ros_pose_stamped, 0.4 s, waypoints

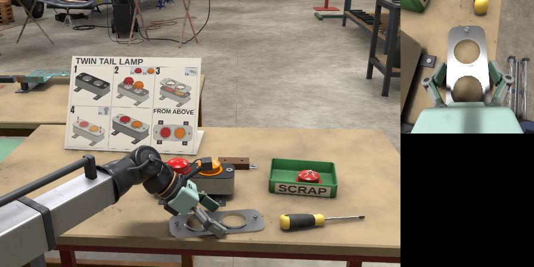R 695 -544 11, 15 -72 -68, -98 -20 0, 88. Camera -182 -587 604, 92 9 -39, 9 -100 -2
pose: {position: {x: 0.6946, y: -0.5436, z: 0.0114}, orientation: {x: 0.710, y: -0.578, z: 0.313, w: 0.253}}
gripper: {position: 0.0877}

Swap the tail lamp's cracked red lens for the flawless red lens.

pose: {position: {x: 0.6946, y: -0.5436, z: 0.0407}, orientation: {x: 0.710, y: -0.578, z: 0.313, w: 0.253}}
gripper: {position: 0.0778}
